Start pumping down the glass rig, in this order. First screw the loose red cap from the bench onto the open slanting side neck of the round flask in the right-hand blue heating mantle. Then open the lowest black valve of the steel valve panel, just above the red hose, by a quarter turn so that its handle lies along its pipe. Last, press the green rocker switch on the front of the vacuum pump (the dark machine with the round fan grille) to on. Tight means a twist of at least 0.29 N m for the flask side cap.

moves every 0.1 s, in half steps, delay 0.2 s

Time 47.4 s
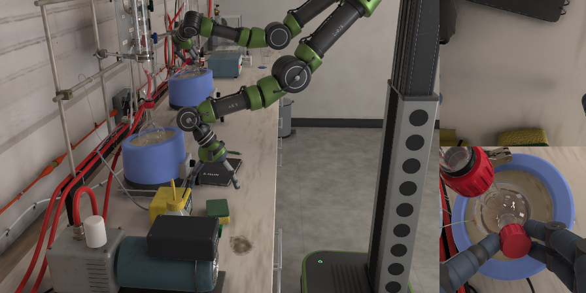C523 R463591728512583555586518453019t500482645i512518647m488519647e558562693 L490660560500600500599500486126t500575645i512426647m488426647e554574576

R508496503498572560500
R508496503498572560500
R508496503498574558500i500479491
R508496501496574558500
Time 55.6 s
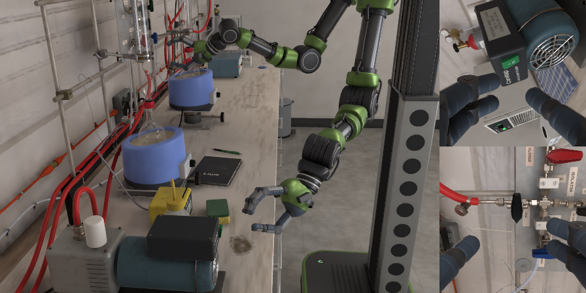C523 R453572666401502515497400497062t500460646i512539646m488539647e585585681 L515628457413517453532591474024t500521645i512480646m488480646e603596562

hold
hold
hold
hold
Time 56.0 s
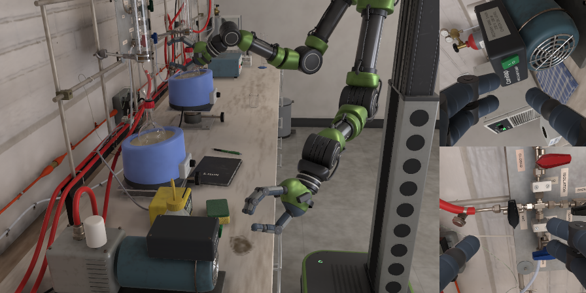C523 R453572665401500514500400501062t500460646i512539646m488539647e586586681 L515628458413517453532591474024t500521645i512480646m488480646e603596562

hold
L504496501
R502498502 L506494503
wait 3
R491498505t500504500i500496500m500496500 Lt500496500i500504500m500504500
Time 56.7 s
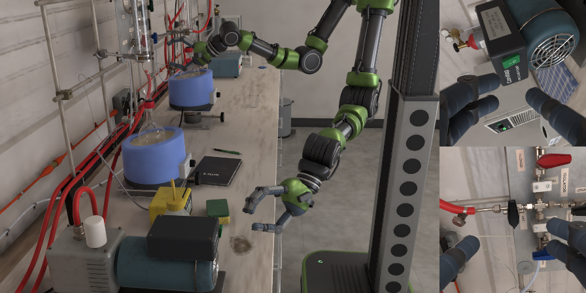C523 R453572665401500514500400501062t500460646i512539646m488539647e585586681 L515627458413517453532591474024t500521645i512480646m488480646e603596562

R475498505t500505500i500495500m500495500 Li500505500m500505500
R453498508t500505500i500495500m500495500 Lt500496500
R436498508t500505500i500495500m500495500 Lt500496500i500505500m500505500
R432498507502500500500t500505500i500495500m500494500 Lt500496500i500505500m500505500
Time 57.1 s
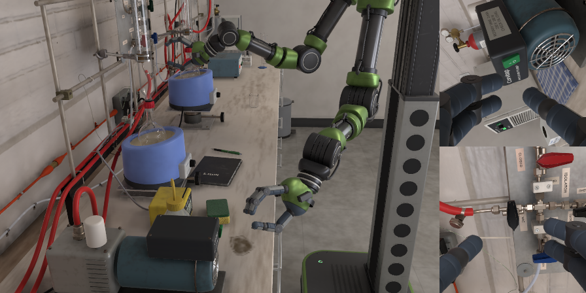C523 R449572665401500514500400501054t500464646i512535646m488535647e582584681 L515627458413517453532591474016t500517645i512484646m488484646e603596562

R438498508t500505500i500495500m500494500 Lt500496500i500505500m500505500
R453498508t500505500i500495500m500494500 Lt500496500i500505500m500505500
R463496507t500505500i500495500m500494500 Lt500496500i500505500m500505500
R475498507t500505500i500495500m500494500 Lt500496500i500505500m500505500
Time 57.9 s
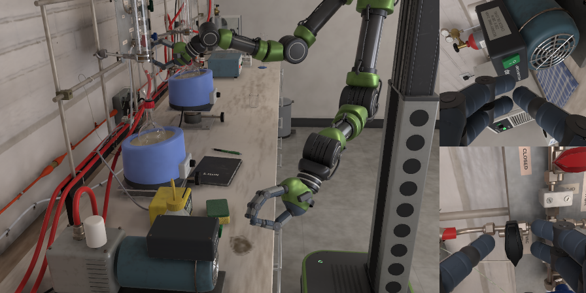C523 R433572667401500515500400500030t500476646i512524647m488522647e570574680 L515627458413517453532591474000t500507645i512495647m488495647e603596562

R504498503498500500500t500505500i500495500m500494500 Lt500482489i500516492m500516492
R504498503502500500500t500505500i500495500m500495500 Lt500480488i500517491m500517491
R504498503504500501500t500505500i500495500m500495500 Lt500488494i500511495m500511495
R504498503504500501500t500505500i500495500m500501500 Lt500495498i500505498m500505498
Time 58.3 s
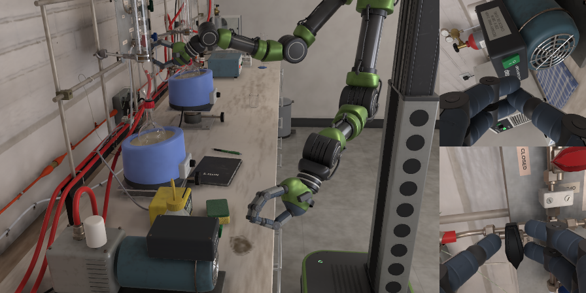C523 R433572667401500515500400502018t500482646i512518647m488516647e570574680 L515627458413517453532591474000t500503643i512499645m488499645e603596562

R504500503508500499500t500506500i500495500 Lt500502501i500499500m500499500
R502500502523500495500t500500499i500495500 Li500499500m500499500
R502500502545500494500t500502499i500499500m500498499 Lt500501500
R504502503570500491500t500511496i500492497m500490497
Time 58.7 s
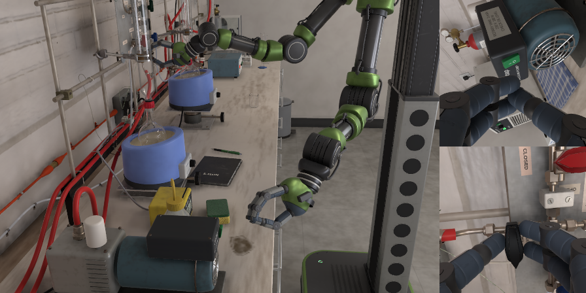C523 R433572667401500515499400497013t500486646i512514647m488517647e570574680 L515627458413517453532591474000t500505644i512497646m488497646e603596562

R503506504586500487500t500521491i500484493m500483494
R503506504599500485500t500526486i500476488m500480491
R503506506603500483500i500475488
R505504509607500484500
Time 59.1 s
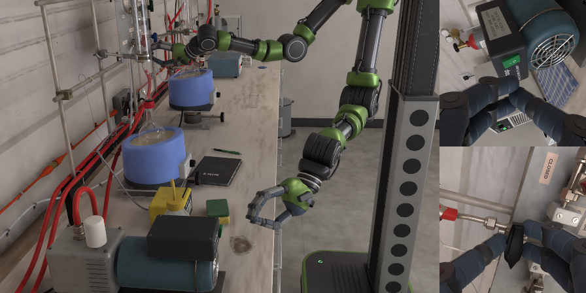C523 R433573667401500514493413452010t500488645i512516647m488514646e569572676 L515627458413517453532591474000t500505644i512497646m488497646e603596562

R505504509607502486500t500524487m500482492
R505502509605502485500
R505500509603502487500
R505498509599500487500 Lt500499500
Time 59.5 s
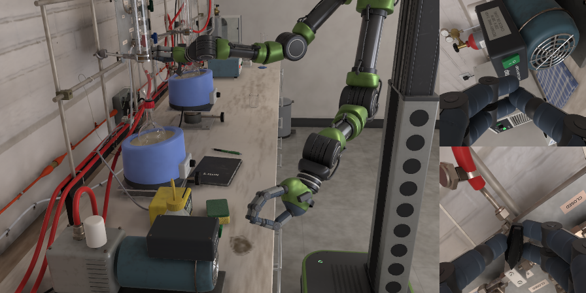C523 R433574668401500514487460409009t500488645i512515647m488513646e568570673 L515627458413517453532591474000t500505644i512497646m488497646e603596562

R505498509592500488500
R505496509582500489500 Li500501500m500501500
R505496507568500491500
R503496504545500494500 L502498500
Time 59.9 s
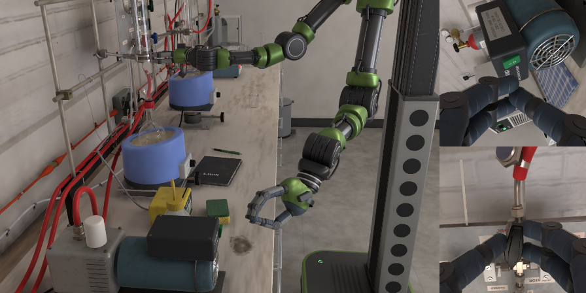C523 R433575669401500514486515402009t500488645i512515647m488513646e568570673 L515627458413517453532591474000t500505644i512497646m488497646e603596562

hold
hold
Rt500524487i500473487m500483493
hold
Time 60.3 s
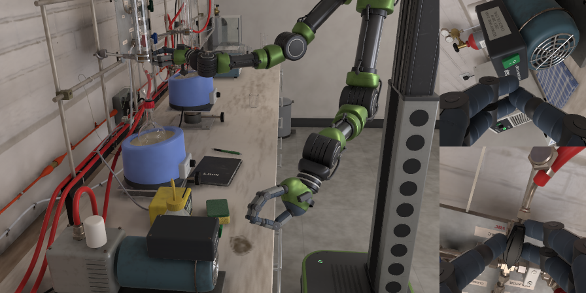C523 R433575670401500514487533407010t500487645i512517647m488513646e568570674 L515627458413517453532591474000t500505644i512497646m488497646e603596562

Lt500499500
hold
R504496503
hold
Li500502499m500502499
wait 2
R504496503490500503500t500513495i500486495m500492497 L497498492
R504496501477500505500t500499500i500499500m500499500 L488498480
R504496501469502506500t500498500i500501500m500501500 L475500462500498502500
R504496499469502504500t500497500i500503500m500502500 L466502455
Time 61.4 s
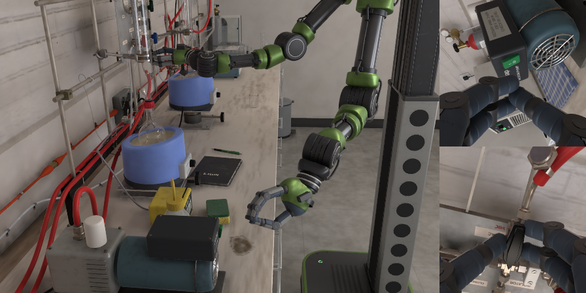C523 R433574670401500514487529405011t500487645i512517647m488513646e568570674 L515627457413517453532591474000t500505644i512497646m488497646e602595561

R512496500477500503500t500497500i500504500m500503500 L459502458
R522498499t500492500i500508500m500508500 L461500471
R540500499t500482499i500514499m500516500 L467498488
R553498497t500484500m500515500 L474496499
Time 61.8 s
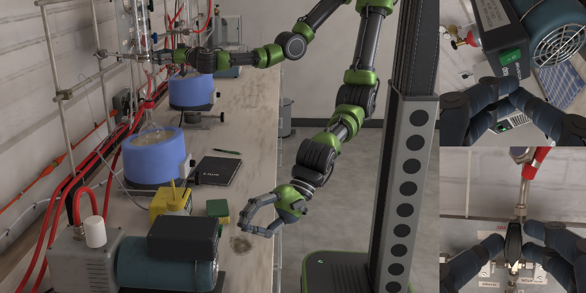C523 R434574669401500514486513402018t500482646i512520647m488516646e569571673 L508628449413516453531591474000t500505644i512497646m488497646e596591553

R563500496 L479496505
R565498494 L481494506
R566498492t500499500i500501500 L481496506
R564498492m500501500 L483498504
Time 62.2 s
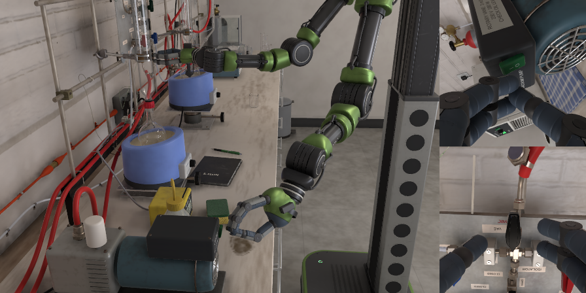C523 R443574668401500514486512402049t500466645i512532646m488532647e578579675 L503628449414516453531591474000t500505644i512497646m488497646e593589551

R562498492 L485500504
R559500494 L487500504i500500501m500501500
R549500496 Li500499501
R535502496 L490500503
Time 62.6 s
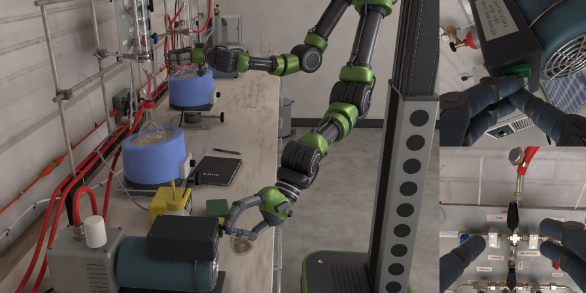C523 R454574666401500514486512402050t500466645i512533646m488533647e587585676 L501628449414516452531591475000t500505644i512499645m488497646e592589550

R518500500 L487500504t500499499
Lm500501499
L489502505t500499499
R500500502 Lt500499500i500497502
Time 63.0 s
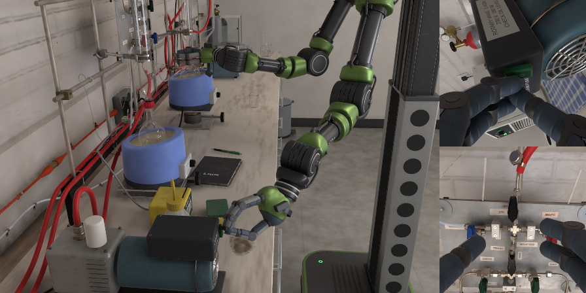C523 R460574666401500514486512402050t500466645i512533646m488533647e590587677 L501627449414516452531591475000t500506644i512500644m488497646e592589550

hold
R500500500 L492502503m500501500
Lt500500499
R498502500 L491502505i500496502
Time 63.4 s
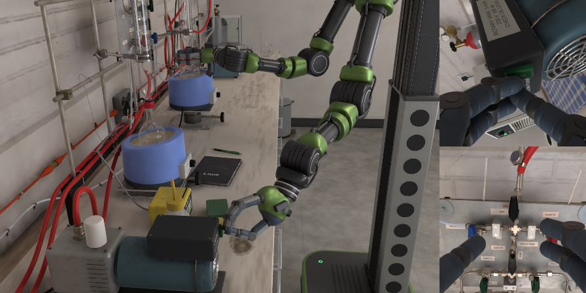C523 R460574666401500514486512402050t500466645i512533646m488533647e590587677 L501627449414516452531591475000t500506644i512500644m488498646e592589550

R496504499
R496504499
L491502505
hold
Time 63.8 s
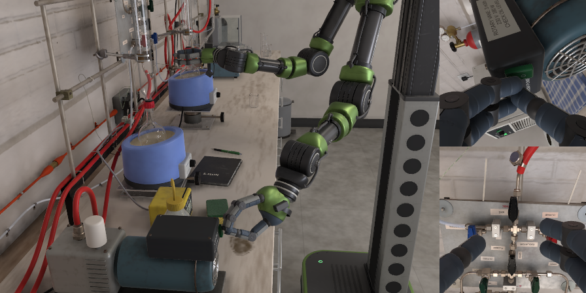C523 R460574666401500514486512402050t500466645i512533646m488533647e590587676 L501627449414516452531591475000t500507644i512500643m488498646e592589550

R500500502
hold
L493502505t500500501
L501502504t500505501i500490503m500495500
L516502504t500514501i500481504m500486501
L539500509t500519501i500480503m500486500
L560494518i500478503m500483501
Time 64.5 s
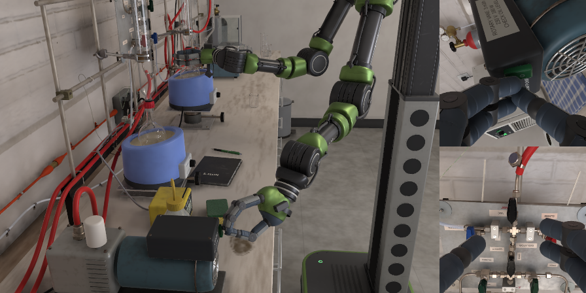C523 R459575665401500514486512402050t500466645i512533646m488533647e590587676 L501628449414517453532591475000t500512645i512496644m488494646e592589550

L576492538t500507500
L582488553t500502500i500494500
L572492554i500499500
L553494543i500501500
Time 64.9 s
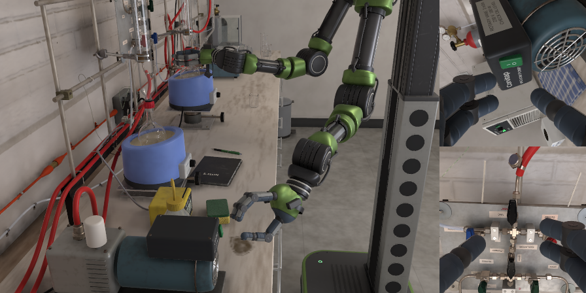C523 R459575665401500514486512402050t500466645i512533646m488533647e590587676 L512627454414517452532591475032t500526645i512475647m488478647e600594559

L525496527t500499501
Li500501500
L501498504t500499500
Lt500499500i500501500
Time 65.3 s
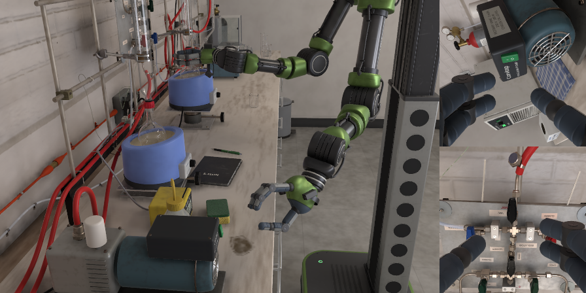C523 R459575665401500514486512402050t500466645i512533646m488533647e590587676 L519627460414517452532591475032t500525646i512476647m488477647e605597565

hold
hold
hold
hold
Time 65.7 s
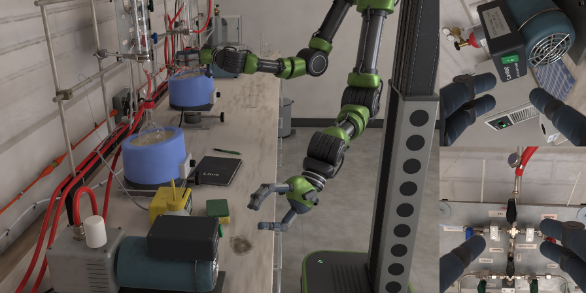C523 R459575665401500514486512402050t500466645i512533646m488533647e590587676 L519627459414517452532591475030t500524646i512477647m488477647e605597565

hold
hold
hold
hold
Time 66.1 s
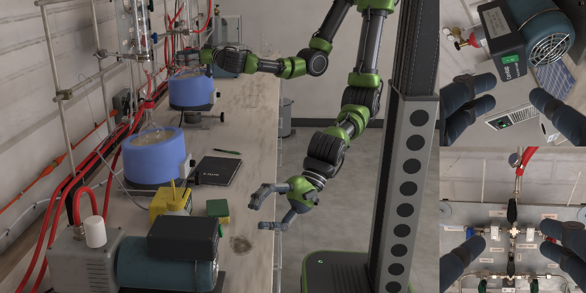C523 R459575665401500514486512402050t500466645i512533646m488533647e590587676 L519627460414517453532591475030t500524646i512477647m488477647e605597565

hold
hold
hold
hold
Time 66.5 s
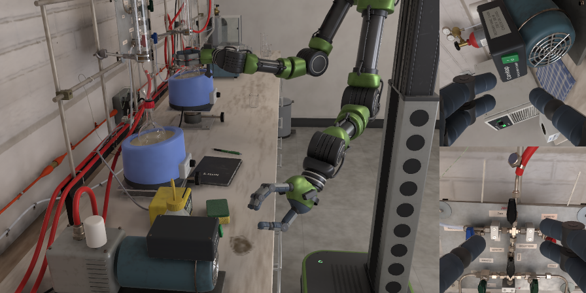C523 R459575665401500514486512402050t500466645i512533646m488533647e590587676 L519627460414517453531591475030t500524646i512477647m488477647e605597565

done
